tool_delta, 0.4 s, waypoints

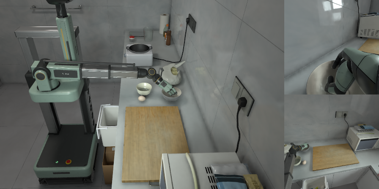R 251 943 1320, 61 78 13, 41 -17 -90, 11, tips 18 28 107, 18 65 108, 7 43 74, -10 40 66. Camera 1003, 0 59 81, 100 -1 0

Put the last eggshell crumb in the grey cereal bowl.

R540511408493519499501t500500500i500500500m500500500r500500500
